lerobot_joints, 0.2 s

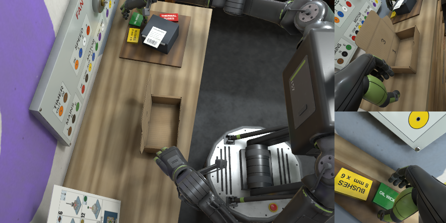R joints 46 42 -26 51 42 -54 7, 620 -500 829, 0 -1 -100, 97 -26 0, 68, tips 15 5 124, 21 88 125, 4 88 125, -13 89 122, -28 90 109. L joints 31 39 -23 116 67 -83 -16, 441 154 939, 4 -5 -100, -52 85 -6, 34, tips 15 -22 124, 21 -71 125, 4 -72 125, -12 -72 121, -27 -74 109. Torso joints 433. Base. Camera 461 416 1973, 1 -39 -92, -100 -3 1
{"right_j1.pos": 45.7, "right_j2.pos": 41.5, "right_j3.pos": -25.6, "right_j4.pos": 51.1, "right_j5.pos": 42.1, "right_j6.pos": -54.3, "right_j7.pos": 6.7, "right_grip.pos": 71, "right_thumb_x.pos": 14.7, "right_thumb_y.pos": 4.9, "right_thumb_z.pos": 124.4, "right_index_x.pos": 21.0, "right_index_y.pos": 88.2, "right_index_z.pos": 125.1, "right_middle_x.pos": 4.1, "right_middle_y.pos": 88.1, "right_middle_z.pos": 125.0, "right_ring_x.pos": -12.8, "right_ring_y.pos": 89.0, "right_ring_z.pos": 121.5, "right_little_x.pos": -27.7, "right_little_y.pos": 90.3, "right_little_z.pos": 108.7, "left_j1.pos": 30.9, "left_j2.pos": 39.0, "left_j3.pos": -23.1, "left_j4.pos": 115.9, "left_j5.pos": 66.6, "left_j6.pos": -82.8, "left_j7.pos": -15.9, "left_grip.pos": 36, "left_thumb_x.pos": 15.1, "left_thumb_y.pos": -22.3, "left_thumb_z.pos": 124.4, "left_index_x.pos": 20.9, "left_index_y.pos": -71.4, "left_index_z.pos": 125.4, "left_middle_x.pos": 4.3, "left_middle_y.pos": -72.0, "left_middle_z.pos": 124.9, "left_ring_x.pos": -12.3, "left_ring_y.pos": -71.6, "left_ring_z.pos": 121.5, "left_little_x.pos": -27.5, "left_little_y.pos": -74.0, "left_little_z.pos": 108.9, "t1.pos": 433.0, "forward.pos": 0.0, "left.pos": 0.0, "turn_left.pos": 0.0}

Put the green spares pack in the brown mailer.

{"right_j1.pos": 45.7, "right_j2.pos": 41.3, "right_j3.pos": -25.6, "right_j4.pos": 50.8, "right_j5.pos": 42.1, "right_j6.pos": -53.9, "right_j7.pos": 6.6, "right_grip.pos": 71, "right_thumb_x.pos": 14.8, "right_thumb_y.pos": 4.9, "right_thumb_z.pos": 124.4, "right_index_x.pos": 21.0, "right_index_y.pos": 88.4, "right_index_z.pos": 125.0, "right_middle_x.pos": 4.2, "right_middle_y.pos": 88.2, "right_middle_z.pos": 125.0, "right_ring_x.pos": -12.8, "right_ring_y.pos": 89.2, "right_ring_z.pos": 121.5, "right_little_x.pos": -27.6, "right_little_y.pos": 90.1, "right_little_z.pos": 108.3, "left_j1.pos": 30.9, "left_j2.pos": 39.0, "left_j3.pos": -23.1, "left_j4.pos": 115.9, "left_j5.pos": 66.6, "left_j6.pos": -82.8, "left_j7.pos": -15.9, "left_grip.pos": 36, "left_thumb_x.pos": 15.2, "left_thumb_y.pos": -22.2, "left_thumb_z.pos": 124.3, "left_index_x.pos": 21.0, "left_index_y.pos": -71.7, "left_index_z.pos": 125.7, "left_middle_x.pos": 4.2, "left_middle_y.pos": -72.4, "left_middle_z.pos": 125.2, "left_ring_x.pos": -12.3, "left_ring_y.pos": -71.7, "left_ring_z.pos": 121.4, "left_little_x.pos": -27.5, "left_little_y.pos": -74.2, "left_little_z.pos": 108.9, "t1.pos": 432.9, "forward.pos": 0.0, "left.pos": 0.0, "turn_left.pos": 0.0}
